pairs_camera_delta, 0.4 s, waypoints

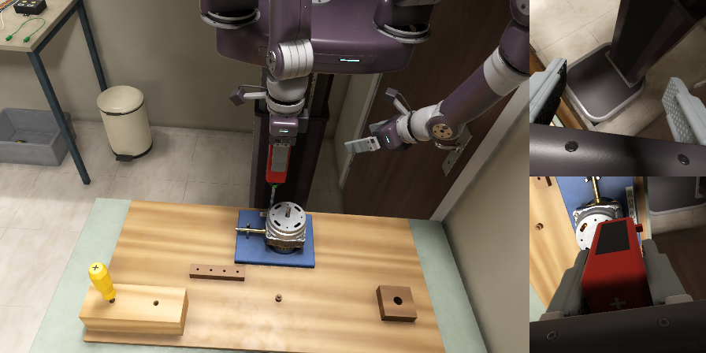R 29 -42 772, -6 69 72, 2 -72 69, 46. L 246 -96 929, -54 8 84, 72 -48 50, 94. Base. Camera 800, 7 -67 -73

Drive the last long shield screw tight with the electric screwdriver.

R: position x=-1 y=+2 z=+3 rotation rx=-0.1 ry=+0.0 rz=+0.0 grip=-10 | L: position x=+0 y=+0 z=+0 rotation rx=+0.0 ry=+0.0 rz=-0.1 | base forward=+0 left=+0 turn_left=+0.0
